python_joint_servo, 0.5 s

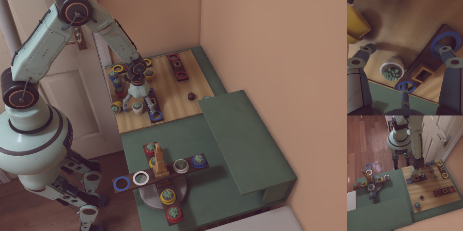R joints -16 33 118 -4 23 10, 392 122 27, -1 0 -100, 99 17 -1, 135, tips 0 -75 147, 65 38 146, -66 38 147. Torso joints 292. Base. Camera 473 -900 1130, 4 65 -76, 99 -11 -4
arm.servo_j([-0.282, 0.575, 2.067, -0.070, 0.398, 0.175])
arm.gripper.move(0.135)
arm.move_thumb(0.000, -0.075, 0.147)
arm.move_index(0.065, 0.038, 0.146)
arm.move_middle(-0.066, 0.038, 0.147)
torso.move(0.292)
base.move(0.000, 0.000, 0.000)

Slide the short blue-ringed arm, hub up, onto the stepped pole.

arm.servo_j([-0.282, 0.584, 2.068, -0.072, 0.387, 0.177])
arm.gripper.move(0.132)
arm.move_thumb(0.000, -0.070, 0.147)
arm.move_index(0.066, 0.038, 0.147)
arm.move_middle(-0.065, 0.038, 0.147)
